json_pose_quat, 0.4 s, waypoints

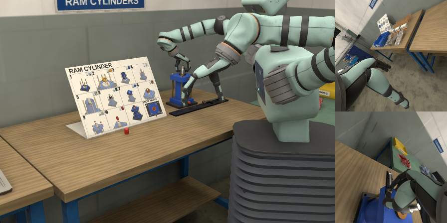R 420 -519 156, 0 0 -100, -96 -29 0, 4, tips 15 26 91, 15 50 92, 5 36 62. L 328 436 308, 0 0 -100, -94 -35 0, 81, tips 13 10 103, 18 -89 104, 3 -90 105. Base. Camera 346 1295 576, 8 -94 -33, -100 -9 1
{"right": {"position": [0.420, -0.519, 0.156], "rotation": [0.001, 0.804, -0.594, 0.001], "gripper": 0.004, "thumb": [0.015, 0.026, 0.091], "index": [0.015, 0.050, 0.092], "middle": [0.005, 0.036, 0.062]}, "left": {"position": [0.328, 0.436, 0.308], "rotation": [0.001, -0.821, 0.571, 0.000], "gripper": 0.081, "thumb": [0.013, 0.010, 0.103], "index": [0.018, -0.089, 0.104], "middle": [0.003, -0.090, 0.105]}, "base": [0.000, 0.000, 0.000]}

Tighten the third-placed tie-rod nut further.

{"right": {"position": [0.421, -0.519, 0.155], "rotation": [0.001, 0.762, -0.648, 0.000], "gripper": 0.000, "thumb": [0.017, 0.046, 0.079], "index": [0.019, 0.032, 0.079], "middle": [0.005, 0.037, 0.058]}, "left": {"position": [0.328, 0.436, 0.309], "rotation": [0.000, -0.818, 0.575, 0.000]}}
